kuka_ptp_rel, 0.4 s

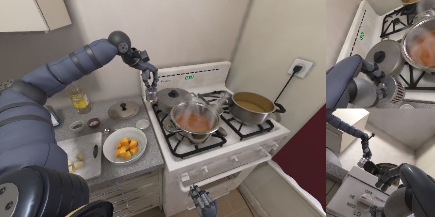R joints 21 16 -86 54 34 83 0, 382 48 821, 50 86 1, 1 -2 100, 35, tips 15 22 125, 23 72 125, 6 72 125, -10 40 66, -21 39 60. L joints 108 74 -87 103 88 -74 19, 533 371 1194, 0 -1 -100, -98 20 0, 6, tips 14 -40 124, 24 -59 125, 6 -63 125, -10 -43 56, -22 -42 51. Torso joints 749. Base. Head 32 38. Camera 124 46 1474, 67 42 -61, 53 -85 0

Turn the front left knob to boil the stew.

R: GRIP(34.8)
L: GRIP(0.0)
